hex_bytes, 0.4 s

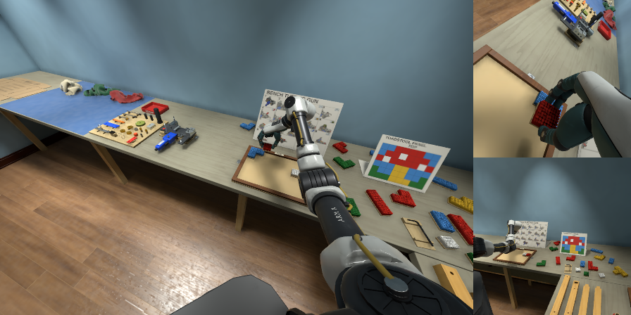R 174 477 595, 1 100 0, -95 1 32, 34, tips 15 22 124, 24 71 125, 6 71 125, -10 43 56, -22 42 51. Base. Head -26 38. Camera 600, 3 69 72, 100 -5 0

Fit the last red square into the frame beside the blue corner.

7FC804805800800800CC18008008008008008008008008008008008008008008007828CB8BD800800
